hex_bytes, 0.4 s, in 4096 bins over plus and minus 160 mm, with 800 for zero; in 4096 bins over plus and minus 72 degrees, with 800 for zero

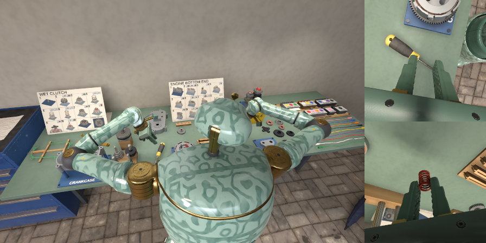R 351 742 787, -26 94 22, -60 2 -80, 17. L -159 695 625, 40 91 6, 15 0 -99, 25. Base. Camera 865, 0 67 75, 100 1 0

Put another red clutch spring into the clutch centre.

4ABC698E46FC806548FFF800800800800800800C60800800800
